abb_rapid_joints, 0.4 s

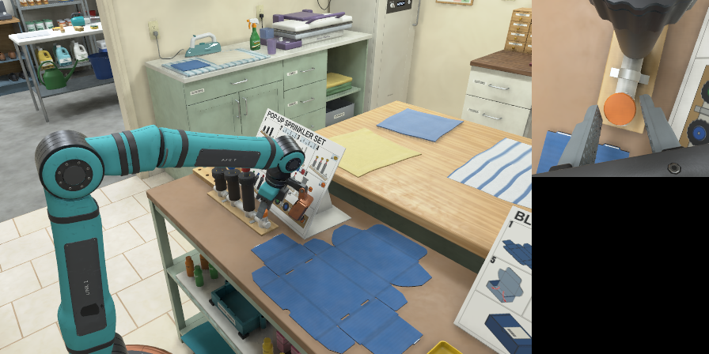R joints 29 2 106 18 83 54, 586 -214 68, -2 36 -93, 100 5 0, 41. Base. Camera -327 -784 793, 74 45 -49, 50 -87 -4
MoveAbsJ [29.2,2.3,106.4,18.2,83.1,53.9], vmax, fine, tool0;
g_MoveTo 40.7;
Set_base [0.0,0.0,0.0];

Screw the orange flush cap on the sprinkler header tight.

MoveAbsJ [29.2,2.4,106.5,18.3,82.9,54.4], vmax, fine, tool0;
g_MoveTo 17.7;
